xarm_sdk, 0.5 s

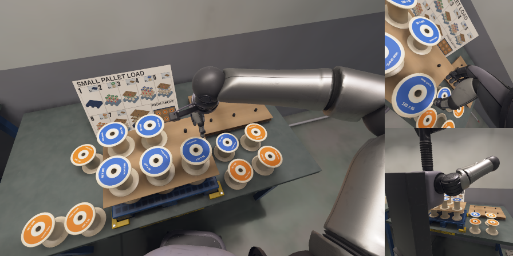R 427 5 321, -28 -16 -95, 89 33 -32, 51, tips 13 7 104, 18 70 105, 3 71 105, -11 72 102. Base. Camera 122 5 757, 57 4 -82, 7 -100 0
arm.set_servo_cartesian([426.6, 5.3, 321.3, -161.4, 2.7, 111.0])
arm.set_gripper_position(535)
arm.move_thumb(12.6, 7.3, 104.4)
arm.move_index(17.9, 70.4, 104.9)
arm.move_middle(3.4, 71.0, 105.4)
arm.move_ring(-10.9, 71.6, 102.2)
base.move(0.0, 0.0, 0.0)

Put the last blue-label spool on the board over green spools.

arm.set_servo_cartesian([509.0, -74.0, 287.3, -162.7, 1.9, 110.6])
arm.set_gripper_position(539)
arm.move_thumb(12.6, 6.6, 104.6)
arm.move_index(17.8, 70.9, 104.9)
arm.move_middle(3.4, 71.4, 105.4)
arm.move_ring(-10.7, 71.0, 101.8)
base.move(0.0, -0.1, 0.0)
